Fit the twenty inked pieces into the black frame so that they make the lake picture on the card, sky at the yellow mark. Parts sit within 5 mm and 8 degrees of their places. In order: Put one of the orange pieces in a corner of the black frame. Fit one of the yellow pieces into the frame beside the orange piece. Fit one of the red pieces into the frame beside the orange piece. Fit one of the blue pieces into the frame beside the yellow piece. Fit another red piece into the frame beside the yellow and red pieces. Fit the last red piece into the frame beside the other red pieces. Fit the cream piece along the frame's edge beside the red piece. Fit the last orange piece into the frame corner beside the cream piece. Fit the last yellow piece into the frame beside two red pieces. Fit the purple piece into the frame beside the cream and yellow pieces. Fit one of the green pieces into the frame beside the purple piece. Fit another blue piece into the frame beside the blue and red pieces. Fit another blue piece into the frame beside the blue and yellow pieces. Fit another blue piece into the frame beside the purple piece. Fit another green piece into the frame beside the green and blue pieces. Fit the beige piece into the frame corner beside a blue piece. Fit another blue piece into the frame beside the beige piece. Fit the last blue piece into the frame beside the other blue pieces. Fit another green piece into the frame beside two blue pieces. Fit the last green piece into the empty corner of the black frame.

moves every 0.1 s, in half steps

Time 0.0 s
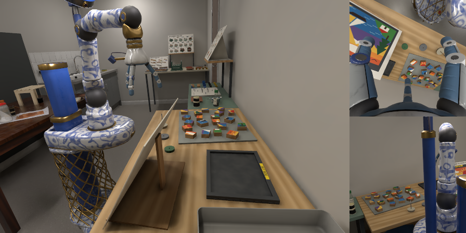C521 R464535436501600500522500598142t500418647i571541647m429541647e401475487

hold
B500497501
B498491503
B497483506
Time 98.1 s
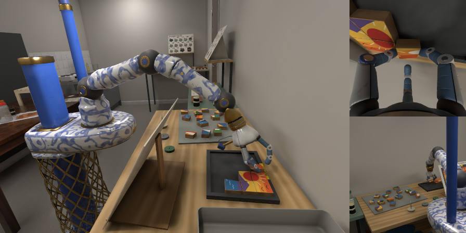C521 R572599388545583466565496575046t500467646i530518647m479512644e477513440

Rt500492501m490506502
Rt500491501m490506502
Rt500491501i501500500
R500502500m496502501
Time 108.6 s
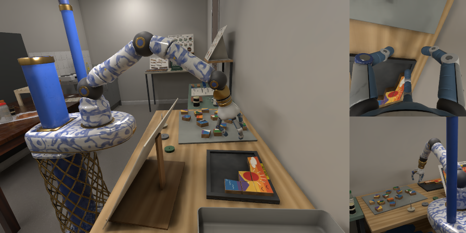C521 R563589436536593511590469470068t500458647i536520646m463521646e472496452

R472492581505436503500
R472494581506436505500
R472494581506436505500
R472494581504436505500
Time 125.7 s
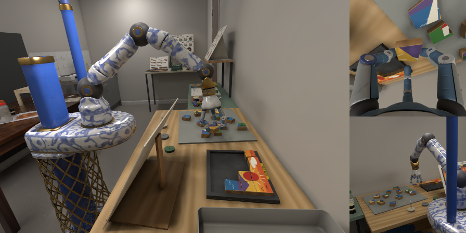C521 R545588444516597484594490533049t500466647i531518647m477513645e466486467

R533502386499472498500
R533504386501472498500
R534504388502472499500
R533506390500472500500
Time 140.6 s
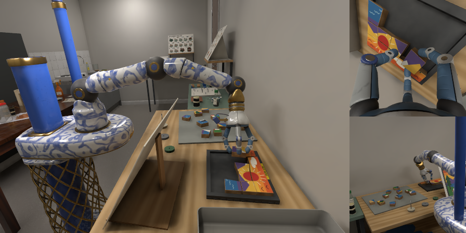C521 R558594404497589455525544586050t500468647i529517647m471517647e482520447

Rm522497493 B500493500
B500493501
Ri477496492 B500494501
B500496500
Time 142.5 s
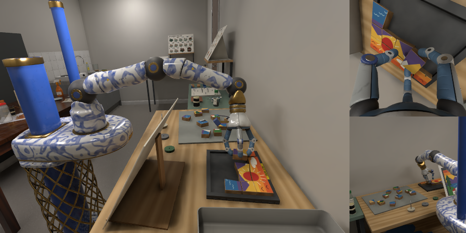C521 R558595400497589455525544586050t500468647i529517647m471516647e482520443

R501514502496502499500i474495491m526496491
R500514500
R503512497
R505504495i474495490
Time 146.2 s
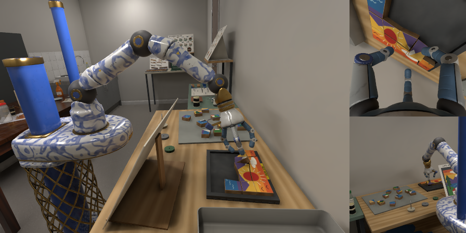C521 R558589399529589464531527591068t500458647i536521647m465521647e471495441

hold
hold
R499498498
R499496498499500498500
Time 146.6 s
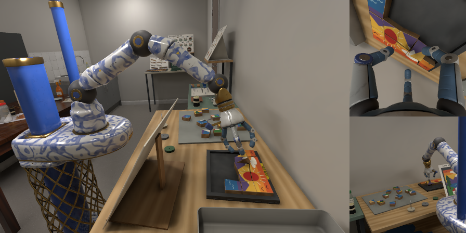C521 R558589399529589464531527591069t500458647i536521647m464521646e471495441

R498490499498494486500
R493488498499488475500
R491490498500490477500
R496494499498494486500
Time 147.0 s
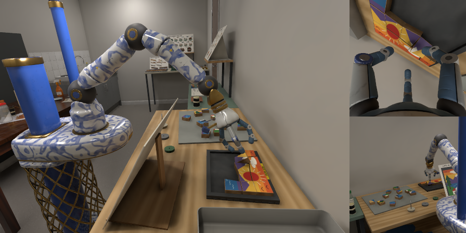C521 R557586398544583465529523593069t500458647i536521647m464521646e467489442

R498498501
hold
hold
hold
R502530499502500499500
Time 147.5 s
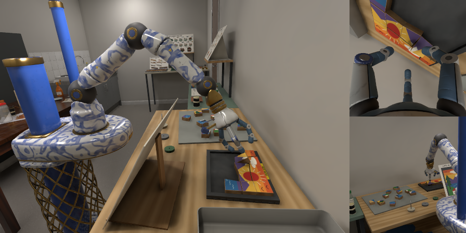C521 R557586398545582465529524593069t500458647i536521647m464521646e467488443

R501556498
R499554498502500499500
R498538501t500503500i497498500m502498500
R498524501t500505500i496497500m507496500
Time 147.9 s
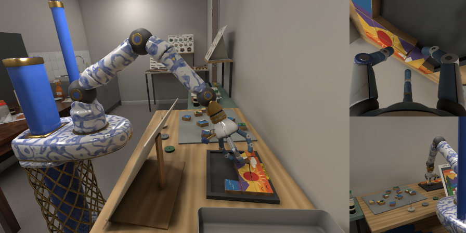C521 R557597398545582466529522593068t500458647i536521647m464521646e471494442

R500516500t500505500i495497500m508495500
R500508500t500505500i495497500m504498500
Rt500505500i495497500m504498500
Rt500502499i497498499m502499499
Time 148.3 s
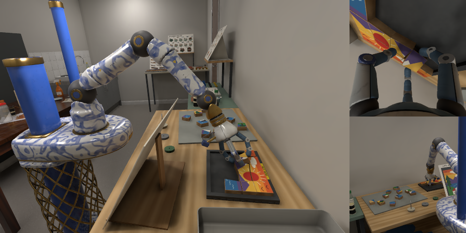C521 R557599398546582466529522593055t500465647i531518647m469518647e472496442

Rt500504499i493496498m507496498
Rt500504498i492495497m509495497
Rt500504499
hold
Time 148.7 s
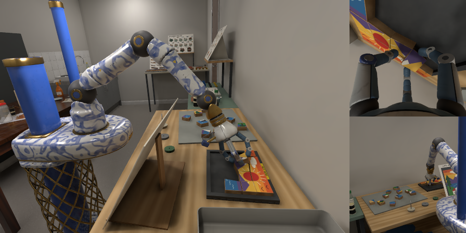C521 R557599398545582466529522593050t500469645i531516646m471514646e472496442

Ri492497498
R499498498
R499490498
R499480498
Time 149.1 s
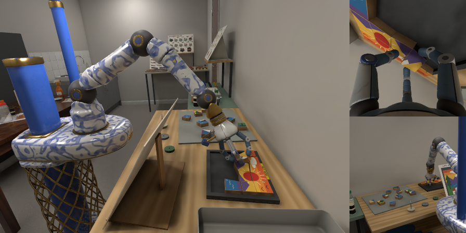C521 R557598398546582466529522593049t500470645i531517646m471514646e471495442

R500468500
R500462500501500502500
R502476499503500512500
R504492499509502524500
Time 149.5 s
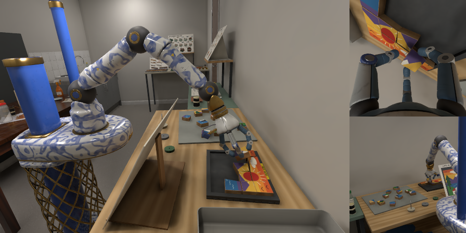C521 R557592398540586468528522593048t500470645i531515646m471513645e469492440

R505498496513502540500
R507494496516502549500
R508498500516504548500
R508506506513504540500
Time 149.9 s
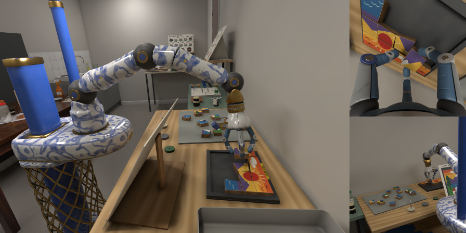C521 R558592398508597477523520595048t500470645i531515646m471513645e476507431

R505508505510502526500
R502508501506500513500
hold
R499502502501500502500
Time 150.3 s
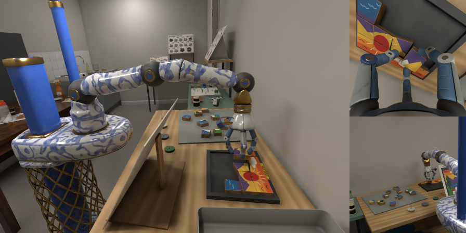C521 R558593399498598481521519596048t500470645i531515646m471513645e480523429

hold
hold
R501508504494502502500
R502516508488502501500
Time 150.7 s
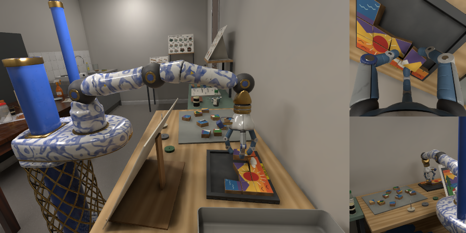C521 R558595400497598478521522595048t500470645i531515646m471513645e481524430

R502518506
R501516502
R503514497
R507510494499502498500
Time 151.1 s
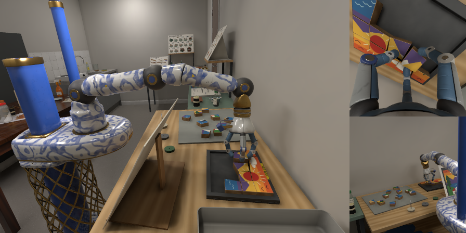C521 R559598400497597476522524595048t500470645i531515646m471513645e481527431

R504506493499502496500
R504500493498500494500
R501504498494498485500
R495510504491498477500
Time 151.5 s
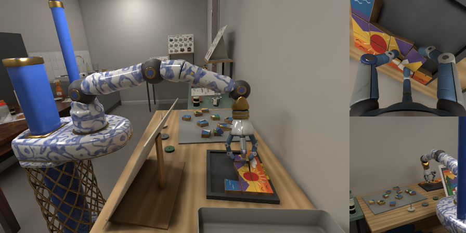C521 R560600399505596473524525594048t500470645i532515646m472513645e480521431

R491506505491500477500
R493506504495500481500m506500499
R496502501t500498501i494500499m503501500
R499498498t500493501i499503500m498505501
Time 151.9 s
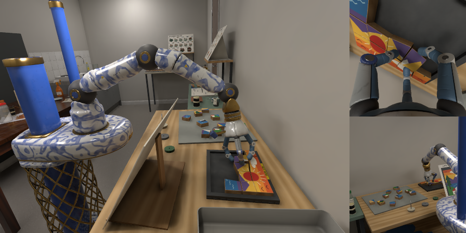C521 R559600399516594470527526593049t500469646i531515646m471514646e477508434

Rt500491501i503505500m495507501
Rt500492501m495506501
Ri502504500m495505500
R499502498i501502500m496504500
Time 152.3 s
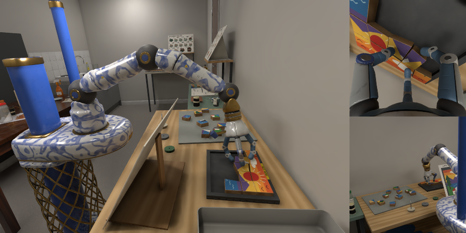C521 R559600399516594470527525593063t500460647i534520646m466519646e477508434

Ri501500500
hold
R500500500m498502501
R500494500
R501484502
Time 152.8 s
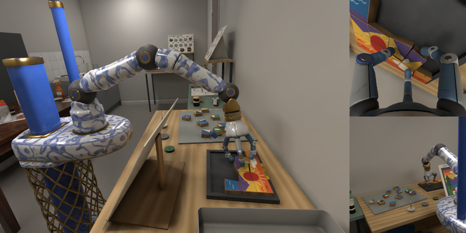C521 R559600398516594470527525593065t500460647i535520646m464522647e477508434

R498474509m501499500
R495466520500502500500t500499500i501501501m501499500
R492470544500506500500
R491478569502510501500
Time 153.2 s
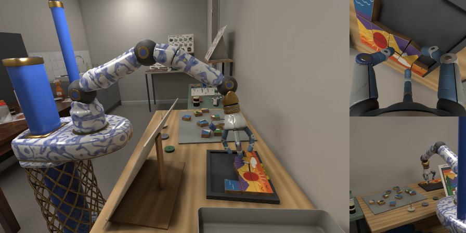C521 R558594404515594470529525592066t500459647i536520647m465521647e475503438

R486482591505518505500e499486554
R483486602506524507500
R482488611508526506500
R481490616509526504500
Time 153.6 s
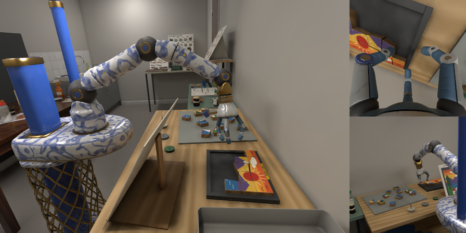C521 R554591426508596472543522588066t500459647i536521647m465521647e474500450

R479492616509528504500
R479494616508528506500
R482496618510528505500
R482496618509526504500
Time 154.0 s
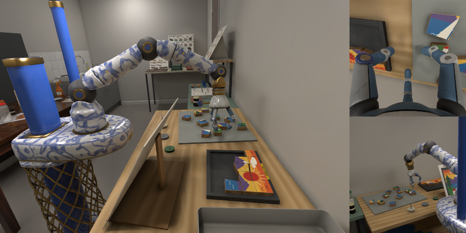C521 R550589453500598478560517578066t500459647i536521647m465521647e473500461

R481496616509526502500
R481498616511528501500
R481500616511528501500
R481500616511526501500
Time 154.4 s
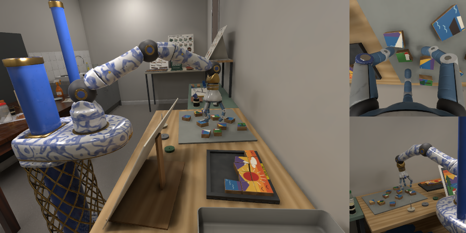C521 R545589479496599486575513565066t500459647i536521647m465521647e472503471

R479502616511526501500
R479502616510528499500
R481502616510528497500
R480506614510526497500
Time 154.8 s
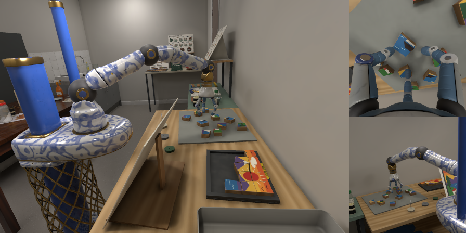C521 R540589506494600494587508548066t500459647i536521647m465521647e471508481

R482508611512526497500
R483508607512528497500
R483508594510528497500
R487510579509526495500
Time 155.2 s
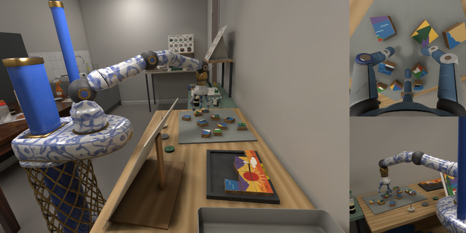C521 R536591529496600502596503529066t500459647i536521647m465521647e469515489

R490512561509522495500
R492514546507516496500
R496512528504510499500
R499510513502506499500
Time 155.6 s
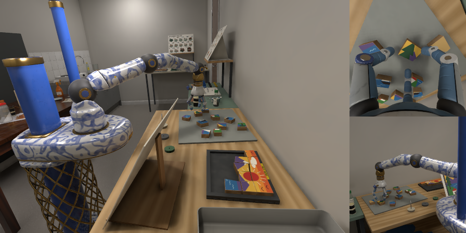C521 R534594540499600507599500517066t500459647i536521647m465521647e467518494

R499506504
hold
hold
hold
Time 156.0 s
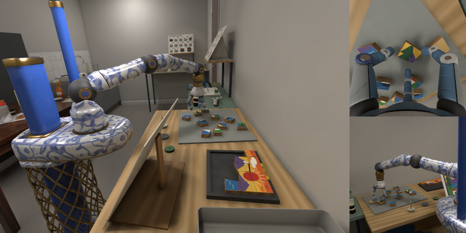C521 R534595541499600507599500516066t500459647i536521647m465521647e467518494

R501512502501500498500
R499524504
R499528502
R500530500t500503500i497498500m503498500
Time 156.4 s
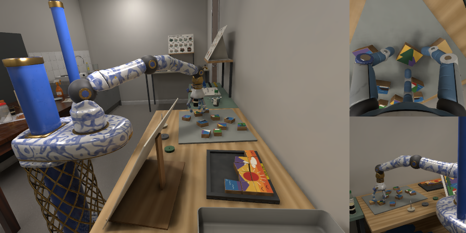C521 R534599542500600508599499516066t500459647i536521647m465521647e467520494

R500524500t500509500i492495500m507495500
R500516500t500512500i489494500m511493500
Rt500504499i495497498m505497498
Rt500505498i491495497m508495497
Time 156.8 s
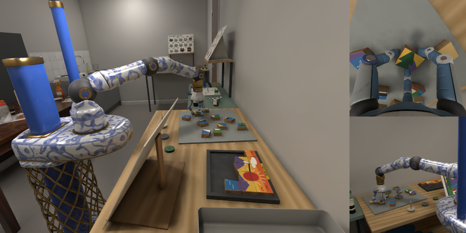C521 R534603542500600508599499516049t500469647i529516647m471516647e468522494

R500500500t500504498m509496497
Rt500505499i490496498m510496498
hold
Ri490497497
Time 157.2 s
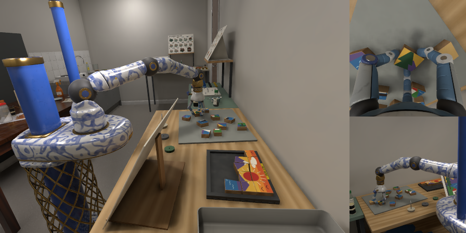C521 R534603542500600508599499516046t500471646i529514647m471515646e468522494

hold
hold
R500490500
R500480500
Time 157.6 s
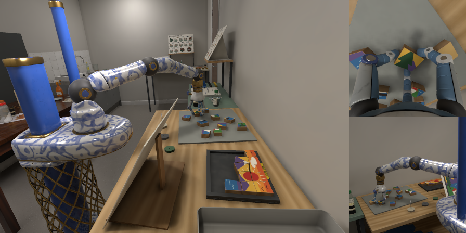C521 R535602542500600508599499516046t500471646i528514646m471515647e468521494

R501470496m510497497
R501462489
R506464463500508500500
R512474434500520500500
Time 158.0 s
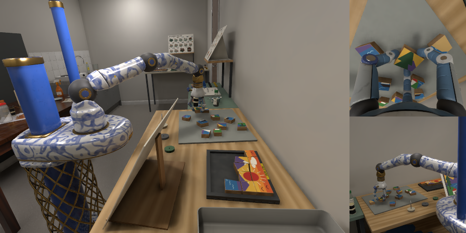C521 R535595538501600508599498513046t500471646i528514646m471515647e467514492

R518480412501530502500
R521482398499538502500
R522486388498544501500e498456463
R523490383498546501500
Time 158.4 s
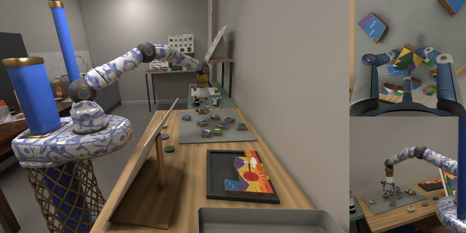C521 R540592516502600508599499485046t500471646i528514646m471515647e467503483

R525492383499548502500
R525492383499548502500
R525494383498548501500
R525496383498546501500
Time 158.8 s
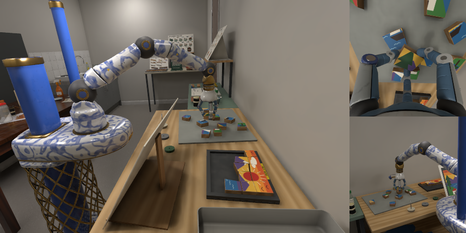C521 R546590489504600507586500450046t500471646i528514646m471515647e469498474

R523498383500546500500
R525498385500548500500i490498498
R525500383498548501500
R525502383498546501500
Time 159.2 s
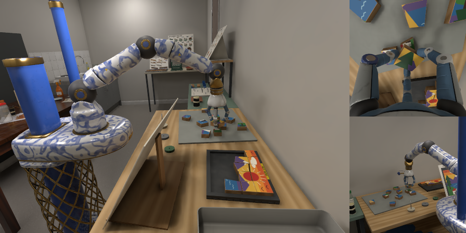C521 R551590463506600505563500422046t500471646i528515647m471515647e472499463

R525504383500546500500i490497497
R523504383500546500500
R523506385500548500500
R523508391500548500500
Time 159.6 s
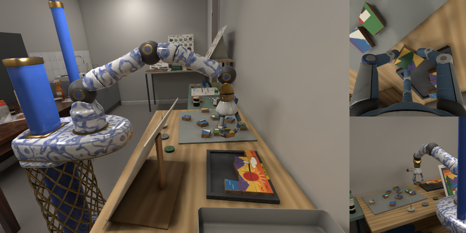C521 R557591437506600503530501405046t500471646i528515647m471515647e477505452

R521510405498546501500
R516512418498546501500
R513514438499540498500
R510514454499530498500
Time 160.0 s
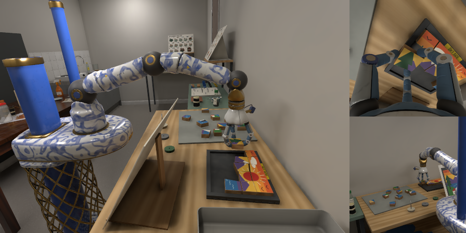C521 R561594419507600501497501400046t500471646i528515647m471515647e480515442

R506512471499518498500
R504510484499510498500
hold
Rm511498497
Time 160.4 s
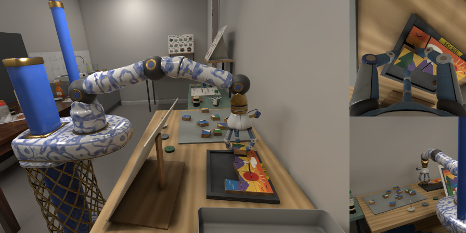C521 R561596414507600500487501401046t500471646i528515647m471515647e481519439

hold
hold
R501504504
R502510506502498499500i490498497
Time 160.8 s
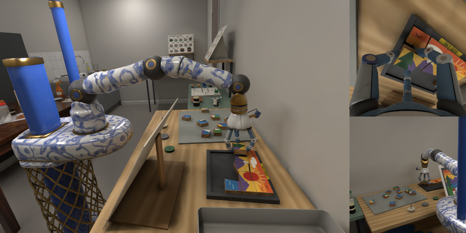C521 R562596415508600500487501401046t500471646i528515647m471515647e481519439

R503516503
R502516499
R505512495m510497497
R508506491499500496500
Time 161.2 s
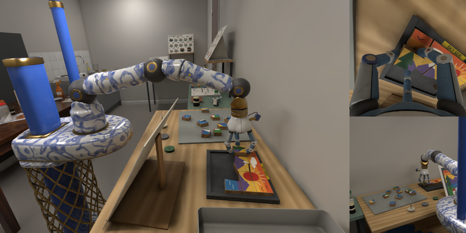C521 R562599415508600501488502401046t500471646i528515646m472515647e482522438

R503508495492500486500
R495512504486500473500
R492510509486500473500i492498498m512498497
R494508508489500482500t500502500i494498499m510498498
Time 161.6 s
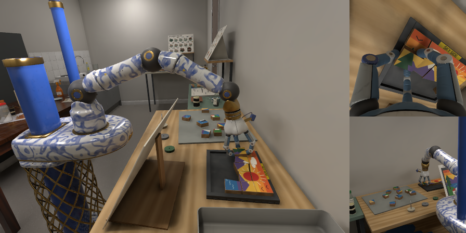C521 R563601414523597494488496401046t500471646i527515646m470515647e479510446

R499504504493498491500t500501500i497499500m503499500
R501502504t500499500i499500500m499500500
Rt500498500i501500500m499500500
Rt500497500i501500500m499501500
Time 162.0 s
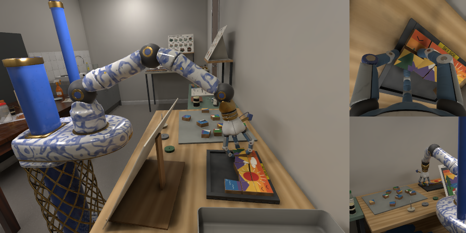C521 R563602415527596491488494401049t500470646i528516646m468516647e478507448

Rt500497500i502501500m498501500
Rt500495500i504502500m497502499
Rt500495500i505503500m497503499
Rt500495500i505503500m499502499
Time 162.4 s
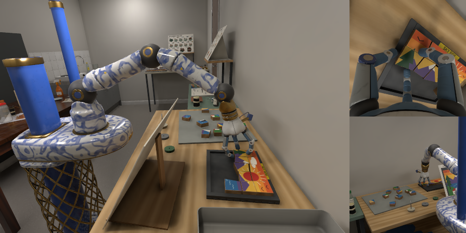C521 R563602415527596491488494401057t500465646i531518646m466518646e478507448

Rm501501500
R500494500i501500500
R500484500i499500500
R501472504
